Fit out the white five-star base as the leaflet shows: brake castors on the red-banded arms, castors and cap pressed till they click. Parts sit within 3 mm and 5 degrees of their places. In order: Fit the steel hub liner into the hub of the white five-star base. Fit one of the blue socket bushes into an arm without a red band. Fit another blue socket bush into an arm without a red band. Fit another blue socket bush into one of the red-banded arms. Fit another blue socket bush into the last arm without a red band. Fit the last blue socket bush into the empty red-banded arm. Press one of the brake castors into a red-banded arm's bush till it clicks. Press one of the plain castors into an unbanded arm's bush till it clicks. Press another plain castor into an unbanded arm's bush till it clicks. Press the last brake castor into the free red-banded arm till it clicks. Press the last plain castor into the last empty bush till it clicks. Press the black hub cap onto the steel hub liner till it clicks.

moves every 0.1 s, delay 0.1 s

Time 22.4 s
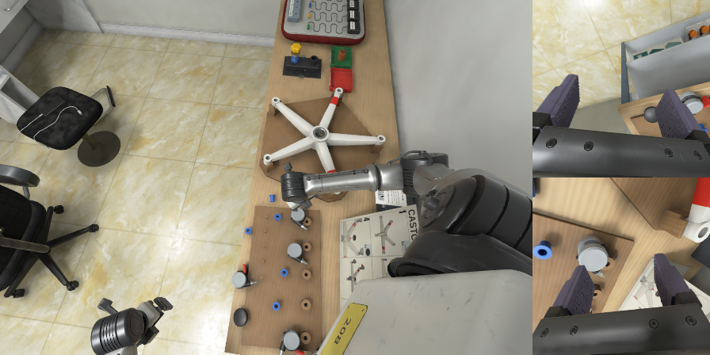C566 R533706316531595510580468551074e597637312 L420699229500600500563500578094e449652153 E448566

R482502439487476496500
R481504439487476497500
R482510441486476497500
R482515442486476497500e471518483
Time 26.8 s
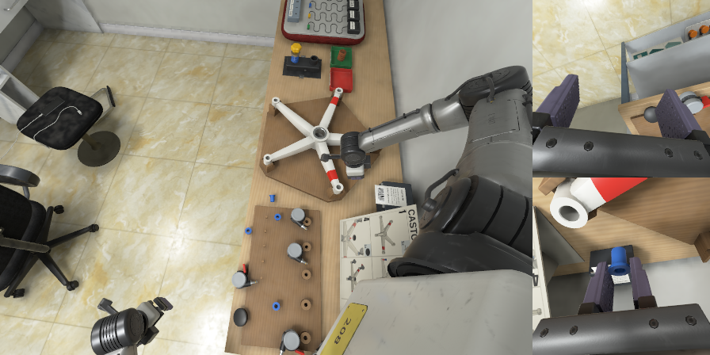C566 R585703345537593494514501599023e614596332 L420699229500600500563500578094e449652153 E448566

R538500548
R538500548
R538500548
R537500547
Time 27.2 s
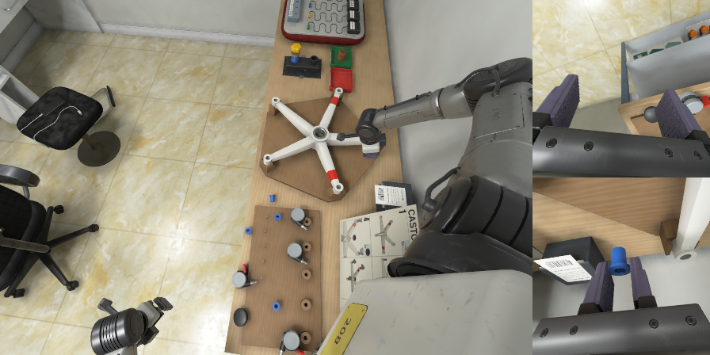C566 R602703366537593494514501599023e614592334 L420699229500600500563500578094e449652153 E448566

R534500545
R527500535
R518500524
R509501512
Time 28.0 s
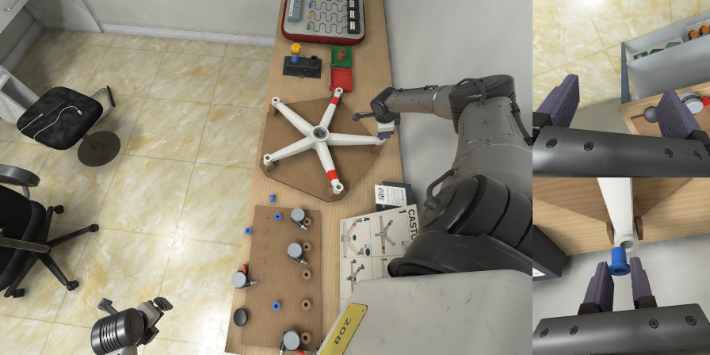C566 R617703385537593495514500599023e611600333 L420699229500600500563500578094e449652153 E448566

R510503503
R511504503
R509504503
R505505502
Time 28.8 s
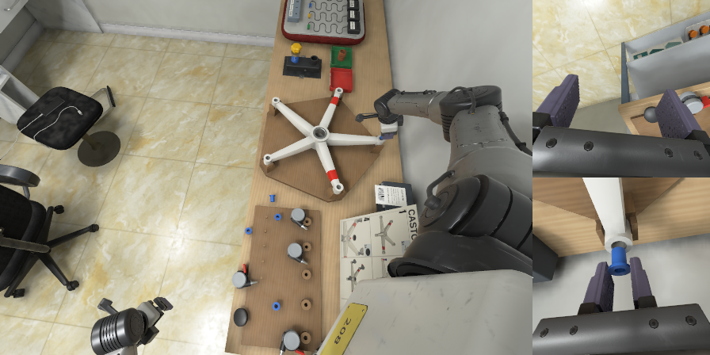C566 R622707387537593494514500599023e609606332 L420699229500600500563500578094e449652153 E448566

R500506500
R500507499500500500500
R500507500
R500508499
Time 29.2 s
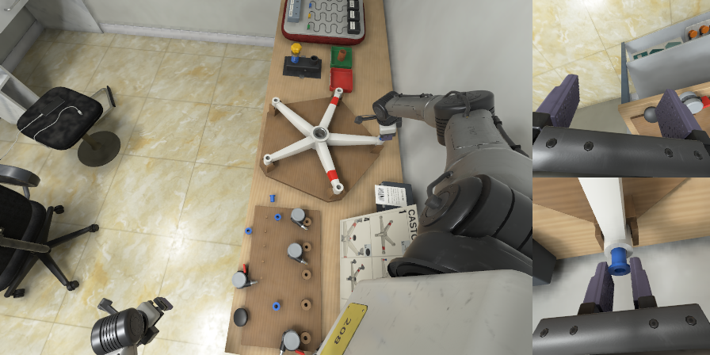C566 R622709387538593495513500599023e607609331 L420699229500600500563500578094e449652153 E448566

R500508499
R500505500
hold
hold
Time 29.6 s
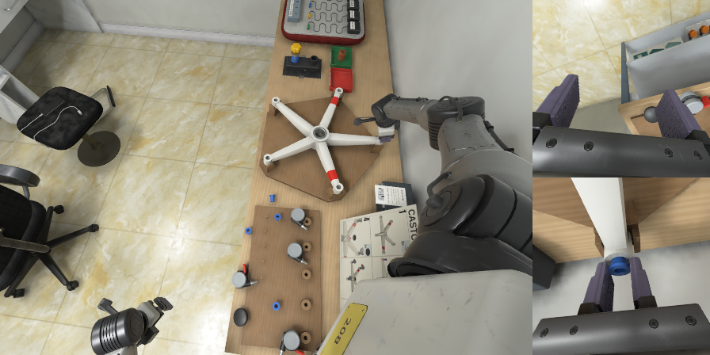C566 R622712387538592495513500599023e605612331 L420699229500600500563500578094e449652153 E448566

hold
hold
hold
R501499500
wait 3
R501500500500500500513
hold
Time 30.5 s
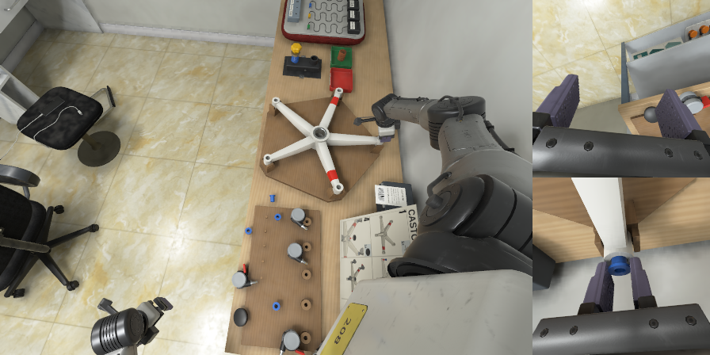C566 R622711387537593495513500599023e605612331 L420699229500600500563500578094e449652153 E448566

hold
hold
hold
hold
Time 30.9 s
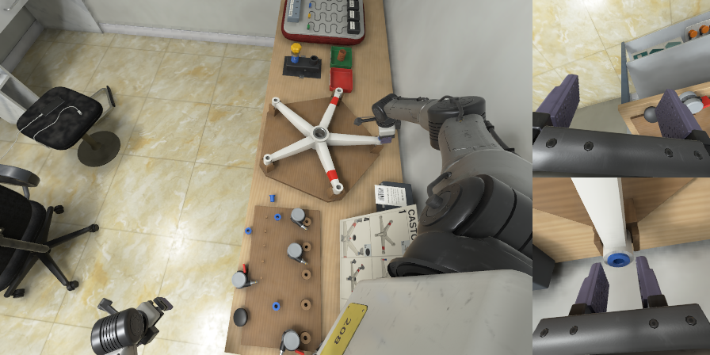C566 R622711387538593495513500599036e605612331 L420699229500600500563500578094e449652153 E448566

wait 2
R496489500500500500506
R490479498
R475480488500498502500
R458489475499496504500
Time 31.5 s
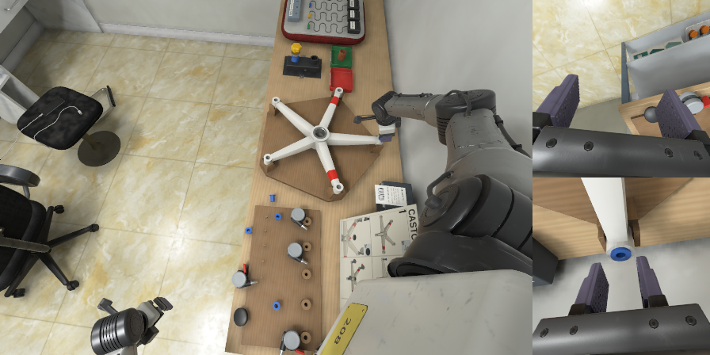C566 R620707387538592495513500599041e608606332 L420699229500600500563500578094e449652153 E448566

R450497467499495504500e507477506
R448500465499495504500
R448500465499495504500
R448500466499495505500
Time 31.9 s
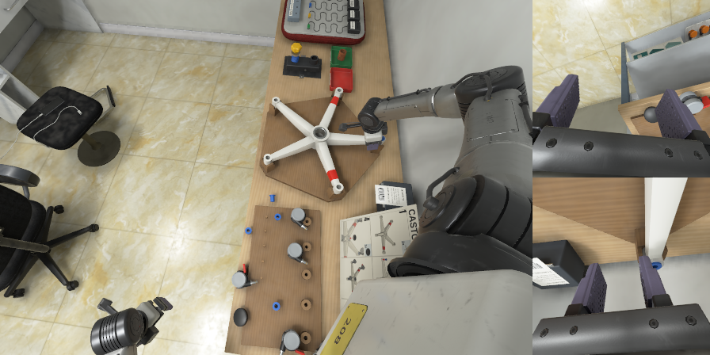C566 R600704374533594497506501600042e612596334 L420699229500600500563500578094e449652153 E448566

R447501466499494505500
R447501466498494504500
R448501465498495504500
R448501466499495505500
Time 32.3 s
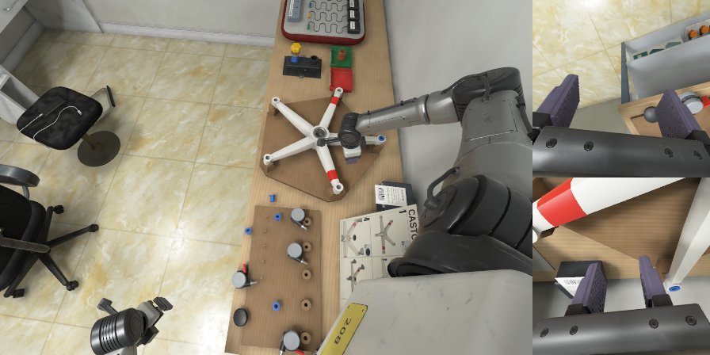C566 R577704359527596498497503600042e611598334 L420699229500600500563500578094e449652153 E448566

R448501466499495505500
R448501466499495504500
R449501466499495504500
R449501466499495504500
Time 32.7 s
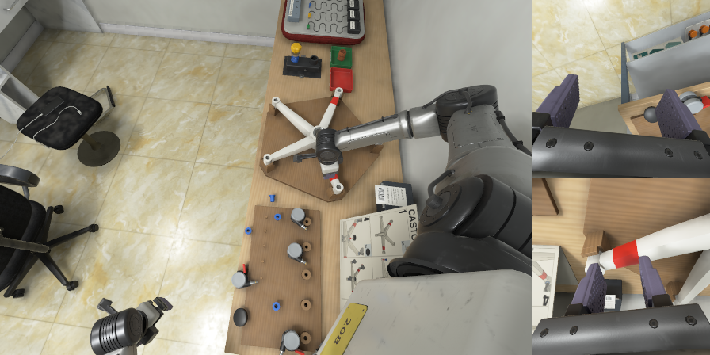C566 R551704343520598499488504599042e605611331 L420699229500600500563500578094e449652153 E448566

R448500466500495505500
R448500466500494505500
R449501465499494504500
R449502466499495504500
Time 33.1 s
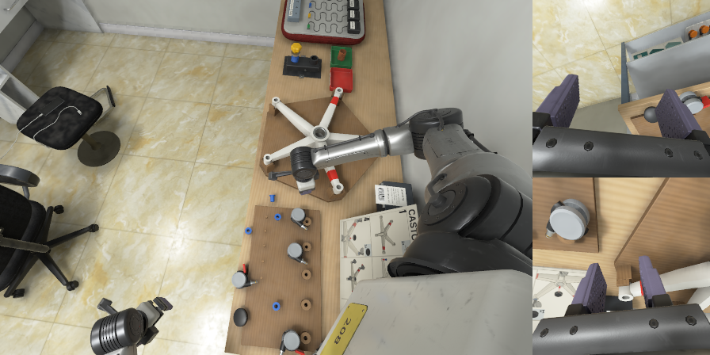C566 R531704330515599500481503598042e597621329 L420699229500600500563500578094e449652153 E448566

R449506466499495504500
R449511466499494504500
R450518467500494505500
R453523469500495505500
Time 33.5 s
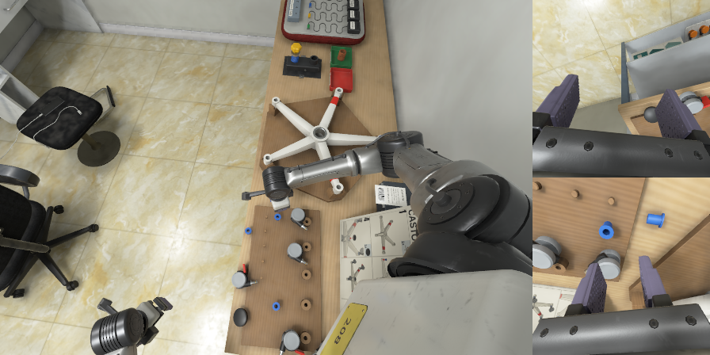C566 R508707315509600499472503596042e582635323 L420699229500600500563500578094e449652153 E448566

R457528471500495504500
R460530474500495504500
R469525480500496503500
R480518486501497502500
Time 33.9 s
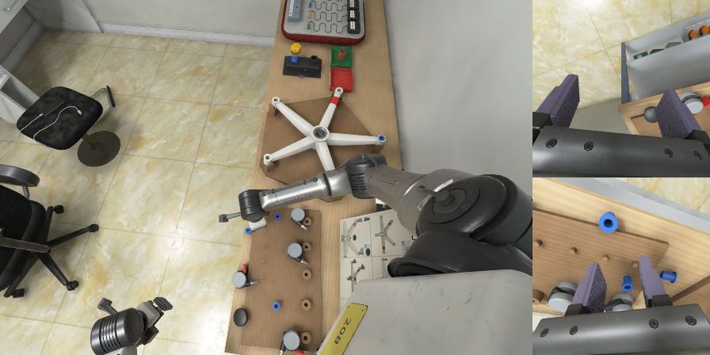C566 R487720301502600500464501593042e561647311 L420699229500600500563500578094e449652153 E448566

R491509494501498502500
hold
R500500501
R500500500
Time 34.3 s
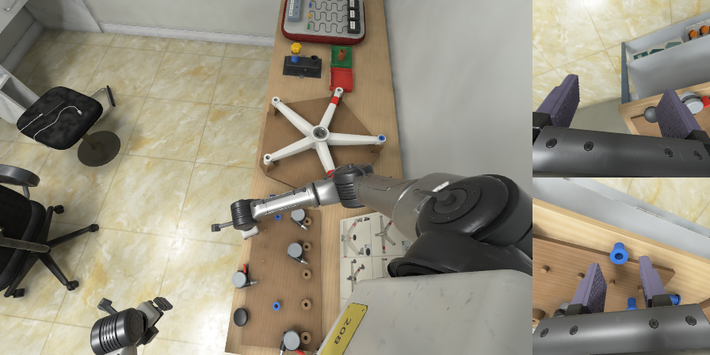C566 R483724299500600501462500592042e559648309 L420699229500600500563500578094e449652153 E448566

hold
hold
R500509499
R499517497
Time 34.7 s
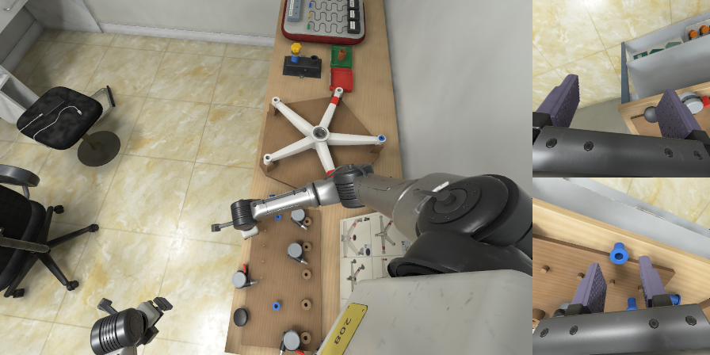C566 R483724299500600501462499592042e558649309 L420699229500600500563500578094e449652153 E448566

R499519496
R500517499499501500460
R500510501499501500460
R500504500500500500460
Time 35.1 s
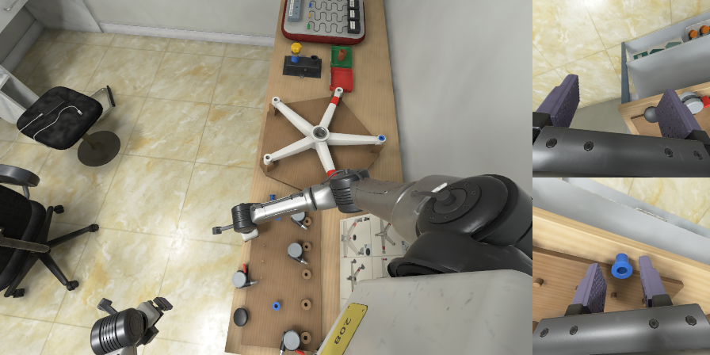C566 R483731298500600500463500593042e556650306 L420699229500600500563500578094e449652153 E448566

R500501500
hold
R500499501500500500465
hold
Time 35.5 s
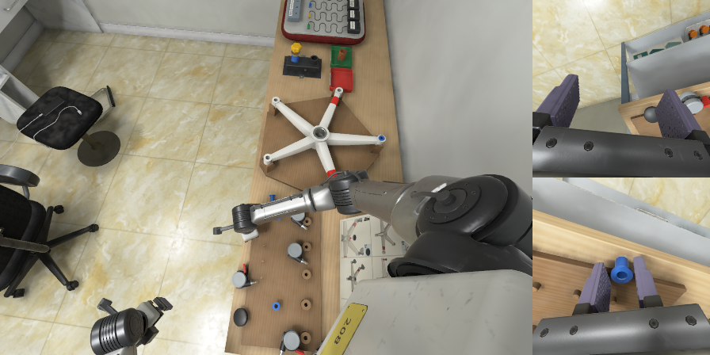C566 R483732298500600500462500593026e556650306 L420699229500600500563500578094e449652153 E448566

R500500500
hold
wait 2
R500488500
R501475504500501500500
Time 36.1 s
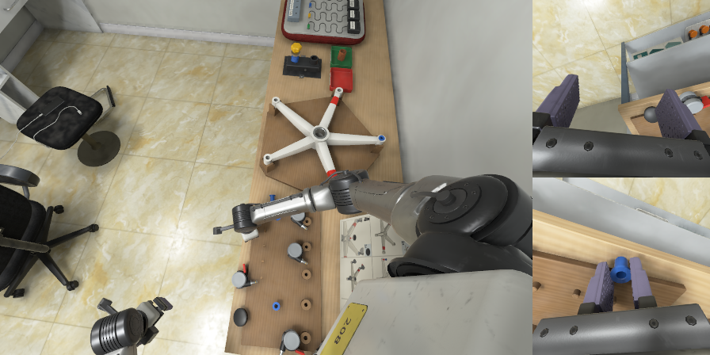C566 R483732298500600500462500593023e556650306 L420699229500600500563500578094e449652153 E448566

R504468519500504500500
R508468536500508500500
R512474549500511500500
R514481555500513500500
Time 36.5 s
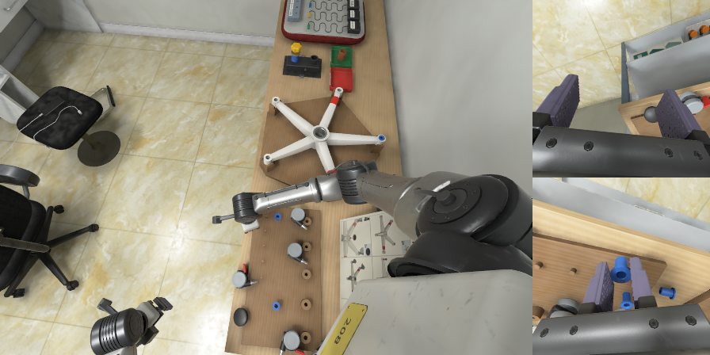C566 R485720306500600500469500595023e562646313 L420699229500600500563500578094e449652153 E448566

R514484557500513500500e512481523
R514484558500513499500
R514483559500514500500
R514484557500513500500
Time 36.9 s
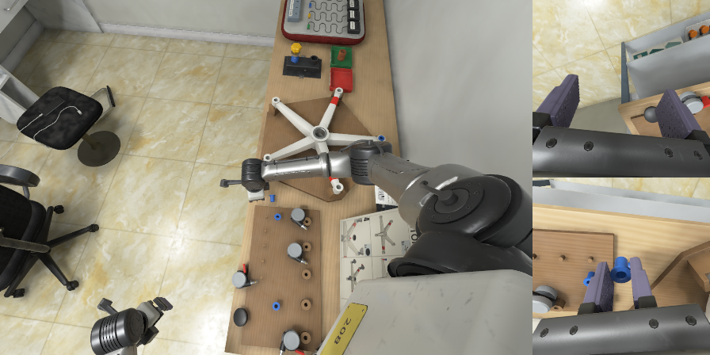C566 R491712331500600500488500599023e568639322 L420699229500600500563500578094e449652153 E448566

R514485556501513500500
R512485554501512500500
R510488542500510500500
R507492529500507500500
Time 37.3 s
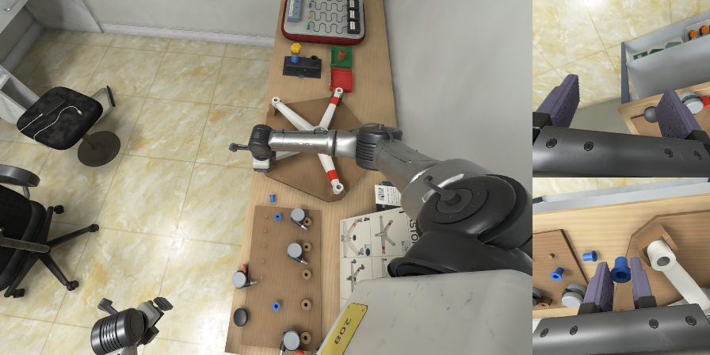C566 R497705355500600500507500600023e570632329 L420699229500600500563500578094e449652153 E448566

R504496514
hold
hold
hold
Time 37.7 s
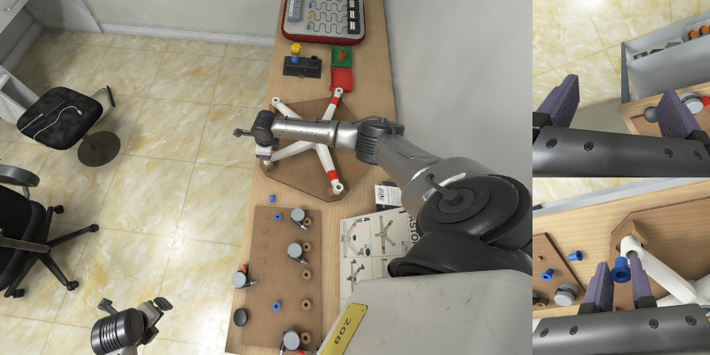C566 R500703363500600500514500599023e570630331 L420699229500600500563500578094e449652153 E448566

hold
hold
R499501499
hold
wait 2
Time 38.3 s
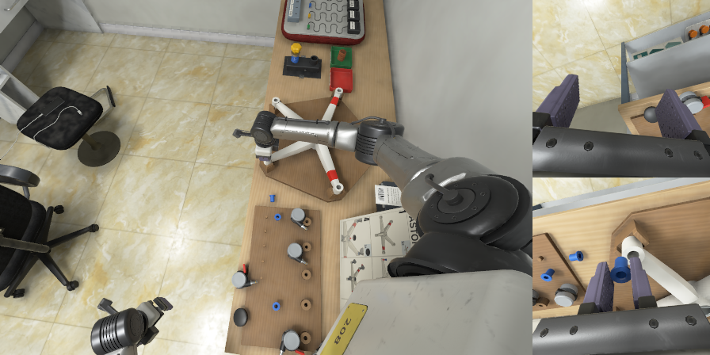C566 R499703363500600500513500599023e570630331 L420699229500600500563500578094e449652153 E448566

R503502504
R506504508500501500500
R508504509
R507504508
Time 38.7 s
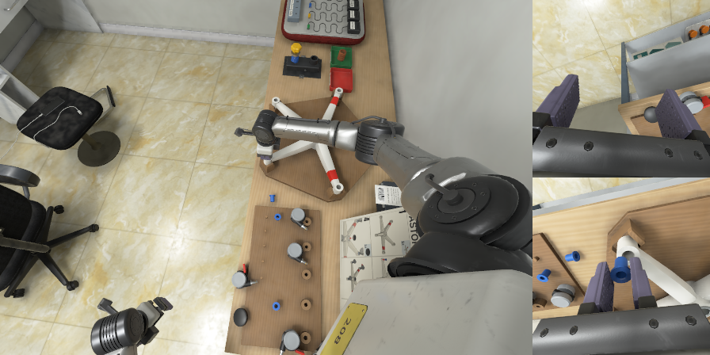C566 R501704365500600500514500599023e570630331 L420699229500600500563500578094e449652153 E448566

R504505505
R501506502
R500506500
R500505499
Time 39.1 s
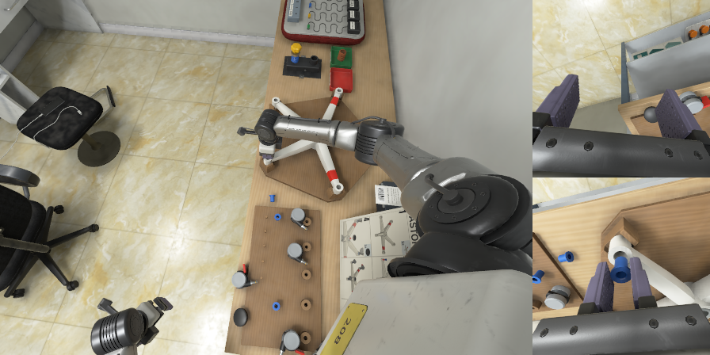C566 R502707367500600500514500599023e570630331 L420699229500600500563500578094e449652153 E448566

R500505499
R500506500
R500508500
R500510500
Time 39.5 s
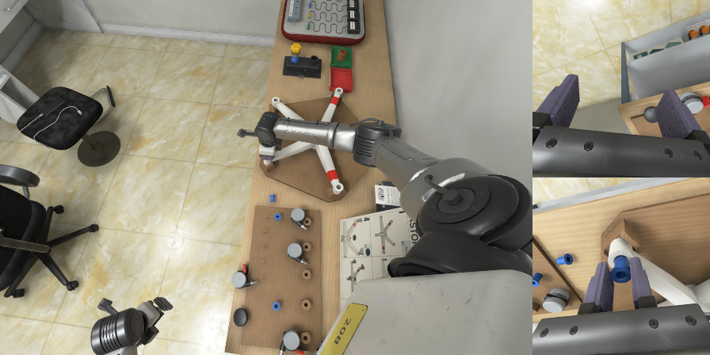C566 R502709366500600500514500599023e568631330 L420699229500600500563500578094e449652153 E448566

R501511500
R500509500
R500505500500500499500
hold
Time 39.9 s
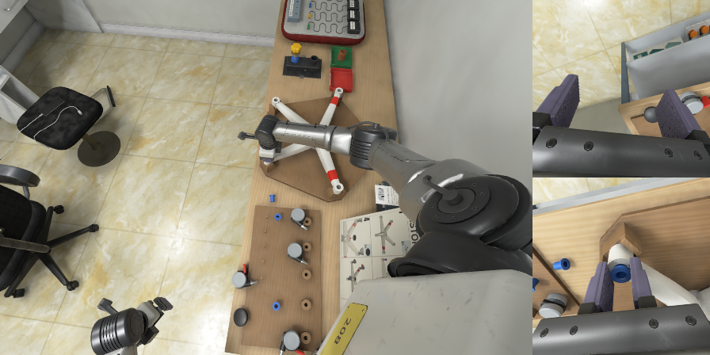C566 R502713366500600500514500599023e567633329 L420699229500600500563500578094e449652153 E448566

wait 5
R501500501500500500513
hold
hold
hold
hold
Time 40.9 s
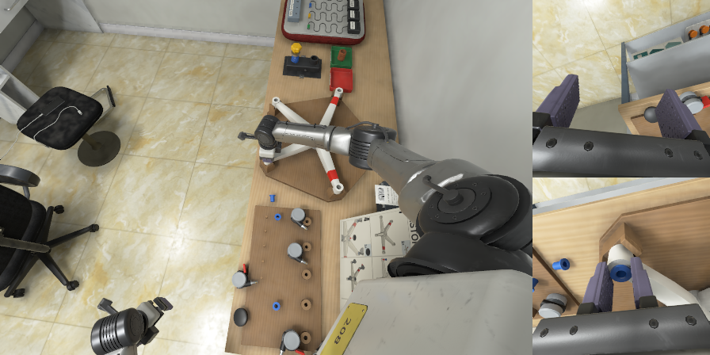C566 R503713367501600500514500599029e566633329 L420699229500600500563500578094e449652153 E448566

hold
hold
hold
R500488498500500500506
R500479493
